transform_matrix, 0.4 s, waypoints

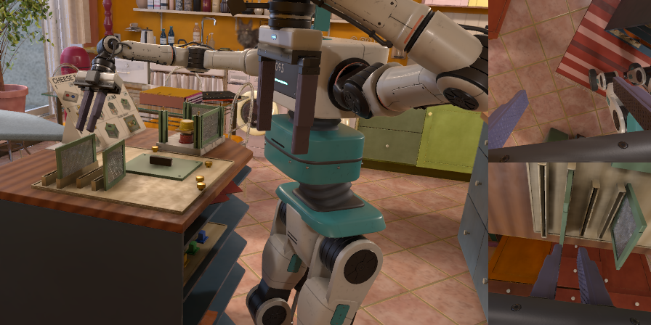R 597 -321 1019, 32 46 -83, -81 59 1, 23. L 310 370 1171, 0 0 -100, 0 -100 0, 128. Base. Camera 618 1008 1356, -34 -88 -32, -94 34 5
right matrix: -0.492 -0.808 0.325 0.597 -0.666 0.589 0.457 -0.321 -0.561 0.009 -0.828 1.019; gripper: 0.023
left matrix: 1.000 0.001 0.001 0.310 0.001 -1.000 0.000 0.370 0.001 0.000 -1.000 1.171; gripper: 0.128
base: 0.000 0.000 0.000

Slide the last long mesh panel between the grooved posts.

right matrix: -0.486 -0.807 0.336 0.624 -0.663 0.591 0.460 -0.308 -0.569 0.001 -0.822 1.016
left matrix: 1.000 0.001 0.001 0.311 0.001 -1.000 0.000 0.369 0.001 0.000 -1.000 1.170
